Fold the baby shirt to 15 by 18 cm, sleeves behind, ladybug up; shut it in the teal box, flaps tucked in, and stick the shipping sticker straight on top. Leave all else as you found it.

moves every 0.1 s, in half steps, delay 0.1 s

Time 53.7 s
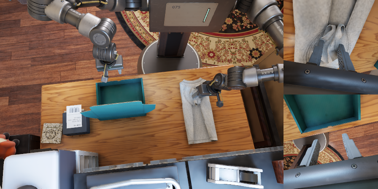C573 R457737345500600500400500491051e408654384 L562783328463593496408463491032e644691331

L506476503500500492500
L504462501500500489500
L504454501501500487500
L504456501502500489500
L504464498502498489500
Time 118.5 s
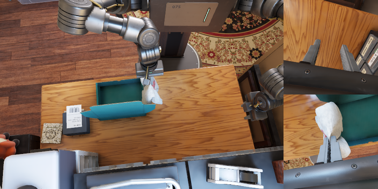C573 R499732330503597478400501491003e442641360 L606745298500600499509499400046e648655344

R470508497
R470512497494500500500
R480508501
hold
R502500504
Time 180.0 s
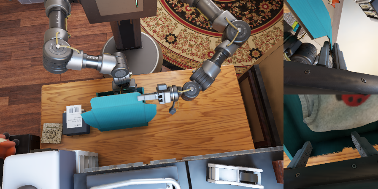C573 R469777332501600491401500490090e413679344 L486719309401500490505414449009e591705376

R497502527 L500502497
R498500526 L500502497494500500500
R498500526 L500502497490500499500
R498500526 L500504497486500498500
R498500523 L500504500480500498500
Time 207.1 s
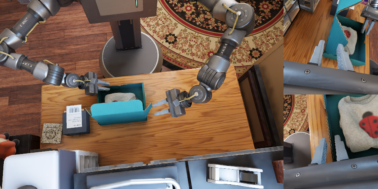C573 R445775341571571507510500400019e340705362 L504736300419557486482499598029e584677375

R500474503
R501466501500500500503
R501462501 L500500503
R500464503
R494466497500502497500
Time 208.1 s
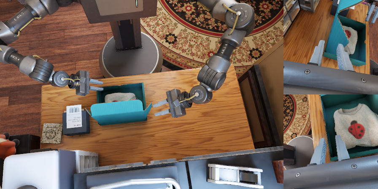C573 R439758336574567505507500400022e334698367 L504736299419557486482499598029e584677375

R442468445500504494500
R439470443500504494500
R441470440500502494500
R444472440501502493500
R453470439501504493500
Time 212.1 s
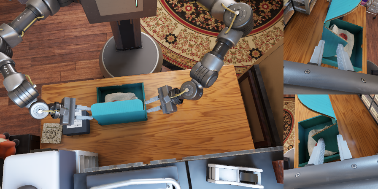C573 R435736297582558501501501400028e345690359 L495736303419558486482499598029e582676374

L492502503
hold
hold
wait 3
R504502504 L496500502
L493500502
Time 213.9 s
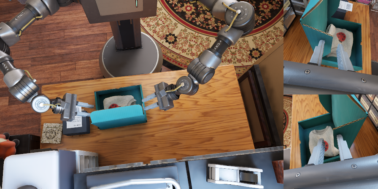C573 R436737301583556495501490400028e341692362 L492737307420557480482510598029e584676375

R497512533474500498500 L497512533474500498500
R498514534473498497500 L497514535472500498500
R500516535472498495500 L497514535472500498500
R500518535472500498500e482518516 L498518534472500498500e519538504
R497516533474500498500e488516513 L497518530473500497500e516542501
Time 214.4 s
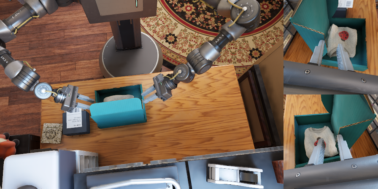C573 R435741309584551482500466406028e332697370 L492740315421552466482533593029e590677380

R498516528477500498500e490518510 L498518528476500497500e510536498
R499516524480500498500 L498516523480500498500e506528497
R499514518483500498500 L499514518484500499500e500524494
R500510514490498499500 L499510513490502499500
R500508508494498500500 L497508509494502500500
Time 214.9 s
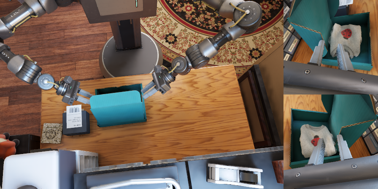C573 R434744315585545472499449414028e326701376 L491744321422546457483550585029e595684382

R503504506497500500500 L499504504497500500500
hold
hold
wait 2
R503494494507498501500 L500494497507502501500
R501488487514498502500 L502488489516502501500
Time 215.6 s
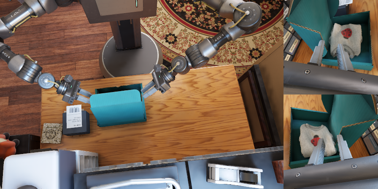C573 R434744315585545472499448415028e325702377 L491745321422545456483552584029e595685382

R499484483519498504500 L504484484518500501500
R498486485520498502500 L507488487518500501500
R498486487520496502500 L507488490520500502500
R497488489519496504500 L507490490520502502500
R495490490516498504500 L508490491516502501500
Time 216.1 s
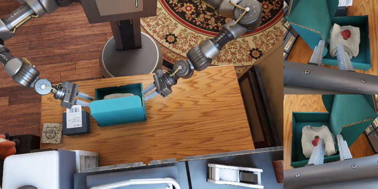C573 R433741311584550481502462408028e329698373 L492741317422551464483538591029e593680382

R491492492514498502500 L510492493513502501500
R488494495513496501500 L513492495513504501500
R487494496511496502500 L514494497513504501500
R487494496511498502500 L517494497511502500500
R487494496511498502500 L517496497511502500500
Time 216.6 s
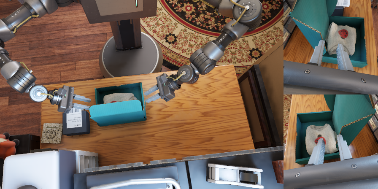C573 R431739308584554490505475403028e332694370 L495739315420554473485525596029e592678381

R486496495511496502500 L517496497511504500500
R486496495510496501503 L515496498510504501503
R483498495509496503500 L517496497510502501500
R483498495509496503500 L518498498510502501500
R483498495510498501500 L517498497508504500500
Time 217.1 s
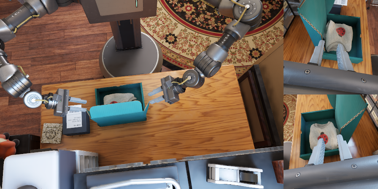C573 R427738306583556498509484402029e334692368 L499737313420556481487515598031e592677381

R486498492510498501505 L515498492508504500504
R490498485507496501500 L512498484507504501500
R495498476504496501504 L512500476506502500505
R497500468504498501500 L512500467506502500500
R500498465504498501504 L511498461504502501503
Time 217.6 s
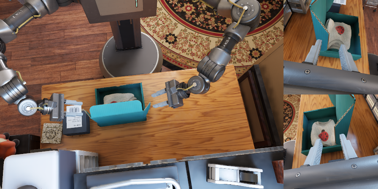C573 R423737302582557505512492401040e338690364 L503737309419557487491508599041e590677379

R500498465504496501500 L510500466504504501500
R502500472504496501500 L508500471503504500500
R506500481 L501500479503502500500
R511500488500498500504 L495500485500502500504
R514502494500498500500 L487500491500502500500
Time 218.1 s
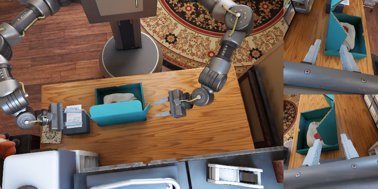C573 R423736293582557509514496401044e348687357 L505736300418557492494504600044e583679374

R518502498 L484500493
R513502501 L489500498
hold
hold
hold
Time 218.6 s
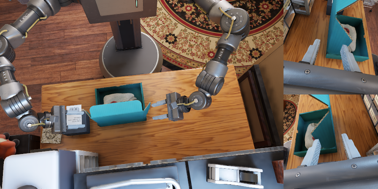C573 R426736291581557510515496401048e352686355 L502736298418557493495504600048e580679371

R503502506
hold
L503502503
hold
hold
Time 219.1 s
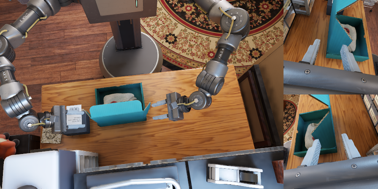C573 R426736291581557510515495401048e352686355 L503736298418557493494504600048e580679372

hold
R506500503504498501500 L496500504503502500503
R513498501507496501500 L492498506506502500505
R517498502507496501500 L489500506507502501500
R516500504507496501500 L489500506507502501500
R513500507503496500500 L488500508503502500500
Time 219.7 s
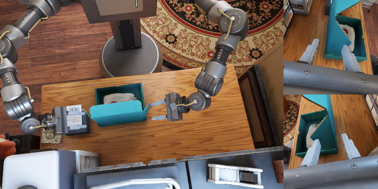C573 R428736291581557514518499402048e356685353 L501736298418557496496501600053e579679371

R513500512499494499500 L485498510499504499500
R513500515497494500500 L483498512497506500500
R513500515497494500500 L483498512496508502500
R515500514497494500500 L485500510496506502500
R513502512497494500500 L486500509497506500500
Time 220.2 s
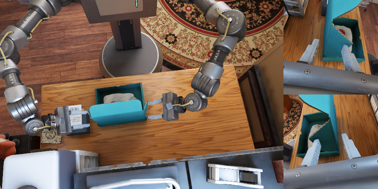C573 R431735292580557518523499403048e359684352 L497735300418557500500501600053e576679369

R515500511497494500500 L485500508499506499500
R515500511499494499500 L485500505499504499500
R513500509499494499500 L485500505497504500500
R513502509499494499500 L486500503497504500500
R513502509497494500500 L487502505499504499500
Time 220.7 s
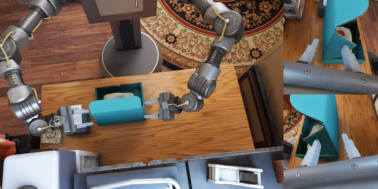C573 R434735293579558521528497404048e361683351 L494735300418558502505503600053e574679368

R512502508499494501500 L487502505499504499500
R510502507 L490502505497504500500
R509502505499498499500 L493500502
R510502507 L493502502497500500500
R510502507497500500500 L492502503497500500500
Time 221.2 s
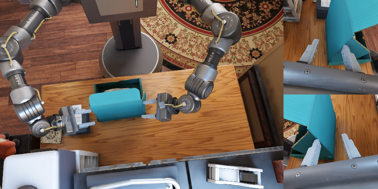C573 R436735293578558524533495406048e364682349 L492735300419558505509505599053e571678367

R507502507497500500500
L494502503
hold
hold
hold
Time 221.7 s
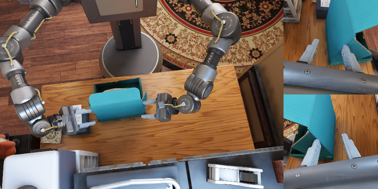C573 R436735294577558524534494406048e365682349 L491735300419558505510506599053e571678366

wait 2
R504502504 L499502501
R500502500 L503502500
R494502500 L507502501
R489502500 L513502504
R480500501493504499500 L519502506
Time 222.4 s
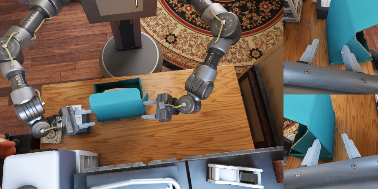C573 R436735293577558524534494406048e365682349 L492735300419558505510506599053e571678366

R473496500486506498500 L523500508
R466492501483506495500 L524500512
R463490501483506495497 L524500512
R469490504484506496500 L522500512
R479488505483506498500 L517502511
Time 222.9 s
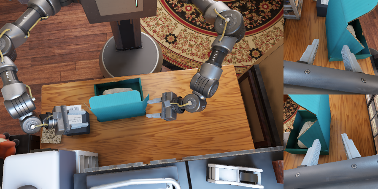C573 R428733292580558514530482406048e355682354 L497735301419558504509506599053e575678369

R489486509479506496500 L513502509501498501500
R498482511474508492497 L509502508503494500500
R503478517473508491500 L506502508503492500500
R505474521473506491500 L503500508503492500500
R508470527471506492500 L503502508504492501500
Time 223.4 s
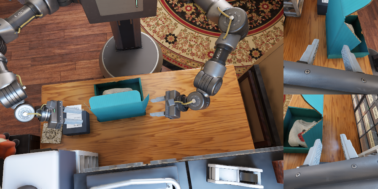C573 R425729293583556498523462410042e342684362 L501735302419558502506505600053e578678371

R512468531471508492497 L503502508504492501500
R517464535474508492500 L503504508504492501500
R521460539474506492497 L502502507504492501500
R527458542473506491500 L500502508503492500500
R530460541474506492500 L500502508503492500500
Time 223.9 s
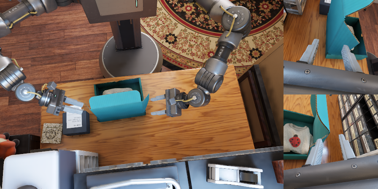C573 R429720301586547479514440421036e331686372 L501736304418557499499501600053e581678373

R521474530483504495500
hold
hold
hold
hold
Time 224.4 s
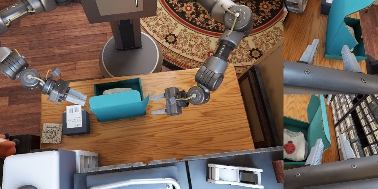C573 R433714306587541471509430430036e327687376 L501736304418557497495499600053e583678374

R520510502497500500497 L499500510
R538522500494500500500 L498500514497500500500
R545526498493498499497 L496500513
R541522497493500499500 L496502513497500500500
R534516499493500499496 L498502511496500499500
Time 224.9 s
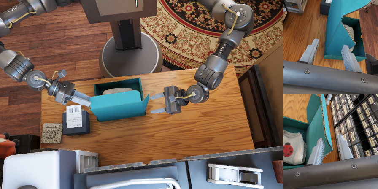C573 R439718305587539470510428432030e330689373 L500736306418557496495500600053e584678374

R526512502493500499500 L498500511496500499500
R517508502491500497500 L497500509496500499500
R511506502493500499500
L502500504497500500500
R503500503497500500500 L502500504
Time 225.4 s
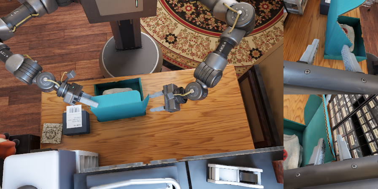C573 R445721305587536468509423437026e333691369 L500736307419558494495504600053e585677375

R500500503499500501497
R500500503500500500500
hold
R500502503500500500497
hold
